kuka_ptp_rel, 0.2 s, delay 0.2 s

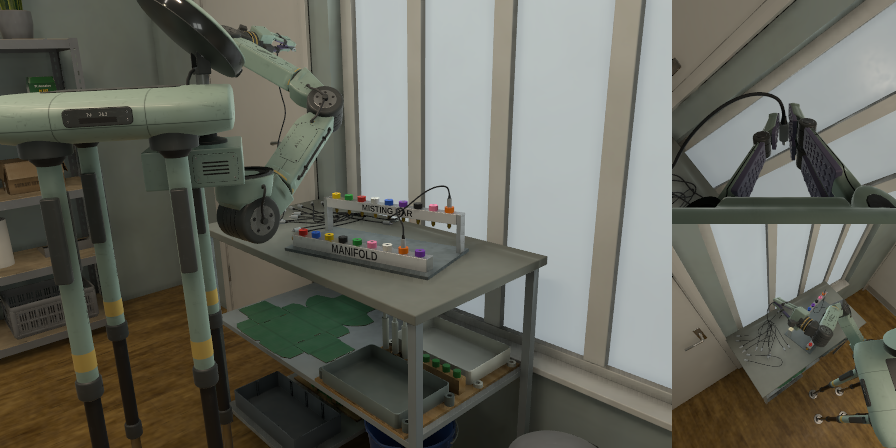R joints -36 124 -56 90 -146 102 7, 384 555 1389, 73 68 -3, 41 -40 82, 11. Torso joints 574. Base. Camera 239 -1235 1313, 15 95 -27, 99 -16 -4

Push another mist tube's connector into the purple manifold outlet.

GRIP(0.0)
